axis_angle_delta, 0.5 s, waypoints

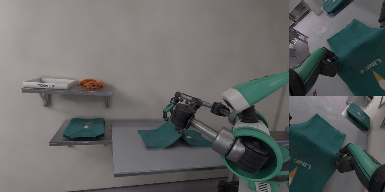R 607 -276 935, -21 -10 -97, 68 70 -22, 3, tips 16 41 122, 19 60 125, 5 60 124, -13 57 122, -28 58 109. L 452 -130 935, -9 -21 -97, -71 -67 21, 3, tips 17 -40 123, 22 -59 125, 4 -58 125, -13 -54 122, -28 -56 109. Base. Camera 137 896 1354, 52 -83 -19, -84 -54 9

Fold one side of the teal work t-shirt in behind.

right position: 0.2 0.1 5.8; rotation: -0.71 0.70 0.03 5.1; gripper: 0.0; thumb: 0.3 2.6 -1.3; index: 0.0 -1.8 -0.7; middle: 0.0 -0.7 -0.3; ring: 0.1 -0.2 0.0; little: 0.0 0.0 0.0
left position: 0.2 0.2 5.8; rotation: -0.64 0.76 -0.10 4.9; gripper: 0.0; thumb: 0.2 -2.8 -1.4; index: -0.2 1.7 -0.7; middle: 0.1 0.9 -0.4; ring: 0.0 0.1 0.0; little: 0.0 0.1 0.0
base: 0.0 0.0 0.0
